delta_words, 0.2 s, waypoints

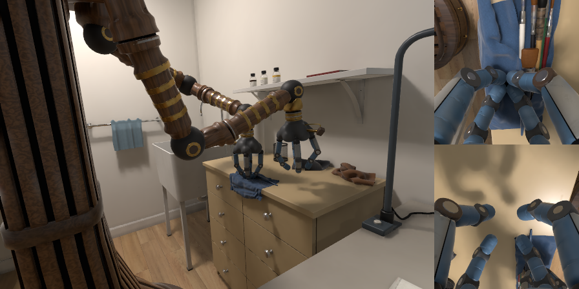R 295 255 820, 9 99 5, -96 7 27, 52, tips 0 -36 179, 34 0 179, 0 35 179, -35 0 179. L 122 329 955, 0 100 -1, 26 1 96, 7, tips 0 13 178, 14 0 178, 0 -14 179, -14 0 178. Base. Camera 494, -1 18 98, 100 7 0

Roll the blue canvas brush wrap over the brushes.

R right 0 close 2t500501500i498500499m500498500r501500500 L right 6 down 1 away 4 tipaway 0 open 1t500501500i500500500m500500500r500500500 B500500500
